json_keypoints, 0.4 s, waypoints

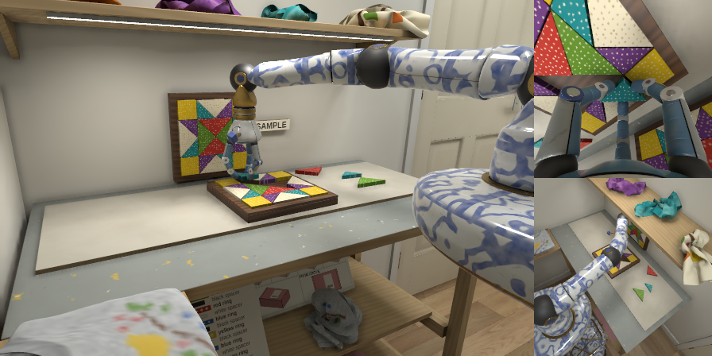R 626 285 63, 0 0 -100, 96 29 0, 29, tips 0 -22 146, 20 11 146, -20 11 146. Base. Camera -238 679 339, 84 -45 -29, -47 -88 2
{"arm": {"points": [626.0, 285.0, 182.7, 602.6, 278.0, 62.7, 649.7, 292.1, 62.7], "thumb": [0.0, -22.2, 145.9], "index": [20.0, 11.1, 146.1], "middle": [-19.6, 11.5, 146.1]}, "base": [0.0, 0.0, 0.000]}

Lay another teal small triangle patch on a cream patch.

{"arm": {"points": [624.4, 283.6, 175.1, 607.9, 278.8, 55.1, 641.1, 288.5, 55.2], "thumb": [0.0, -19.9, 145.7], "index": [16.8, 9.6, 144.6], "middle": [-16.7, 10.1, 145.1]}, "base": [0.0, 0.1, 0.000]}
